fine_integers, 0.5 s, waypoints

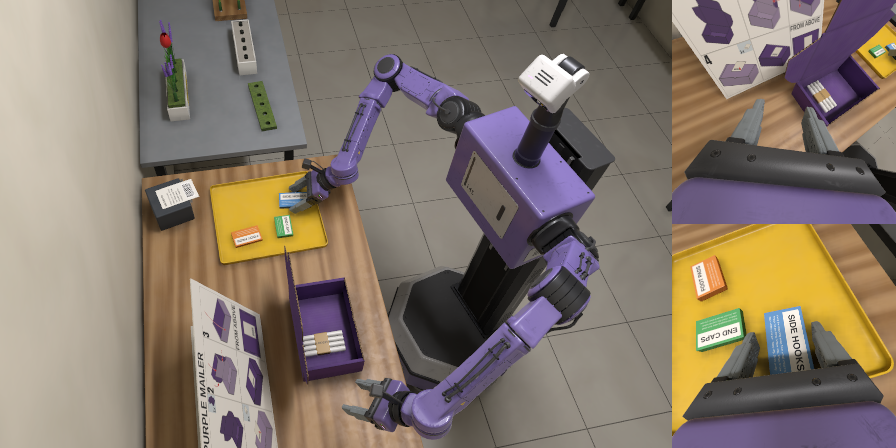R 507 -400 802, 69 -27 -67, -37 -93 0, 74. L 658 306 1019, 43 -60 -67, -81 -58 0, 54. Base. Camera 920 613 2274, -28 -49 -83, -90 43 5
50704,-39965,80236,26968,-5142,11883,7425,65822,30609,101902,22910,-11719,10202,5400,0,0,0

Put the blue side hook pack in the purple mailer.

50763,-40015,79836,27061,-5175,11763,4322,65915,30538,101843,22918,-11717,10184,5400,-13,0,-1
